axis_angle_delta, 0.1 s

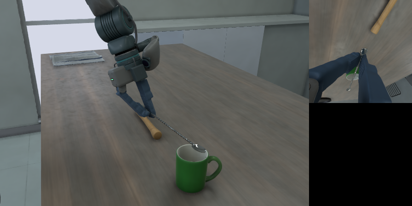R 553 -161 123, 20 -32 -93, 97 -6 23, 3. Camera 182 -722 451, 52 75 -40, 82 -57 0

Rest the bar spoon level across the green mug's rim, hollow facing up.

position: 1.5 -4.4 -0.5; rotation: -0.32 -0.37 -0.87 1.9; gripper: 0.0
